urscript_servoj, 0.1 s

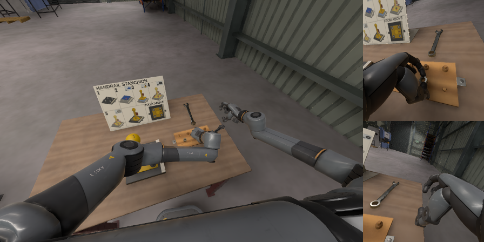R joints 7 69 -37 90 -34 -1 127, 606 -336 968, 38 37 -85, 92 -11 37, 24, tips 18 18 108, 27 75 109, 6 43 74, -13 40 66. L joints 58 -4 -93 66 20 -81 148, 521 -191 876, 22 -31 -93, -75 -66 3, 6, tips 17 -29 108, 25 -59 109, 6 -45 64, -13 -42 57. Torso joints 773. Base. Camera 126 -12 1524, 63 -9 -77, -14 -99 0
servoj([0.1233, 1.2081, -0.6401, 1.5751, -0.5957, -0.0179, 2.2124]) # right
rq_move(191) # right
set_thumb([0.018, 0.018, 0.108]) # right
set_index([0.027, 0.075, 0.109]) # right
set_middle([0.006, 0.043, 0.074]) # right
set_ring([-0.013, 0.040, 0.066]) # right
servoj([1.0156, -0.0652, -1.6256, 1.1465, 0.3464, -1.4178, 2.5894]) # left
rq_move(239) # left
set_thumb([0.017, -0.029, 0.108]) # left
set_index([0.025, -0.059, 0.109]) # left
set_middle([0.006, -0.045, 0.064]) # left
set_ring([-0.013, -0.042, 0.057]) # left
set_torso([0.773])
set_base([0.000, 0.000, 0.0000])

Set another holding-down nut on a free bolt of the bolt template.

servoj([0.1243, 1.2119, -0.6434, 1.5806, -0.5956, -0.0230, 2.2144]) # right
rq_move(181) # right
set_thumb([0.018, 0.016, 0.108]) # right
set_index([0.027, 0.076, 0.109]) # right
set_middle([0.006, 0.044, 0.074]) # right
set_ring([-0.013, 0.041, 0.066]) # right
servoj([0.9432, 0.1073, -1.5845, 1.4195, 0.2575, -1.4904, 2.6816]) # left
rq_move(255) # left
set_thumb([0.018, -0.036, 0.105]) # left
set_index([0.024, -0.051, 0.105]) # left
set_ring([-0.013, -0.041, 0.057]) # left
set_base([0.000, 0.000, -0.0002])
